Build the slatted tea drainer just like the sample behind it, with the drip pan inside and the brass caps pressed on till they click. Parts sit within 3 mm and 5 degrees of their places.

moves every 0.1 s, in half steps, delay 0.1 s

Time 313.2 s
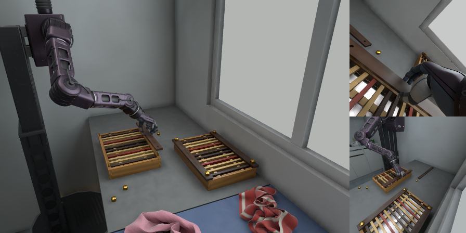C522 R466630513501600500593499538025t513519604i520557606m505558605r492533550l483532545e401561459

hold
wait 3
R497504502501500502500
R496508501502502503500
R496510501
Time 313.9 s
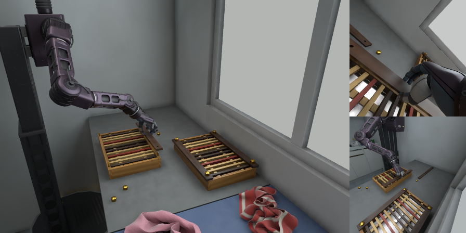C522 R466630513500600500593500538025t513519604i520557606m505558605r492533550l483532545e401561459

R497512502501502502500
R498512501501500502500
R498512501
R501510502501498502500
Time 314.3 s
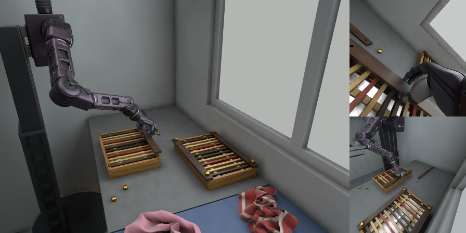C522 R466633513499600502593501537025t513519604i520557606m505558605r492533550l483532545e401562460

R502510503
R505506504500498500500
R502506503500496500500
R500506503503498500500
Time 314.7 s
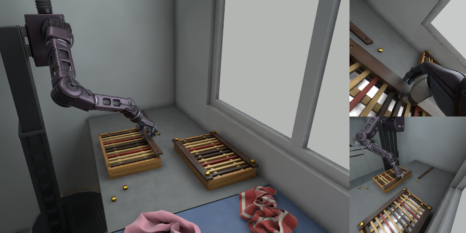C522 R466635513498600502592501538025t513519604i520557606m505558605r492533550l483532545e401563461

R497508500503502500500
R497506500
hold
R500500503
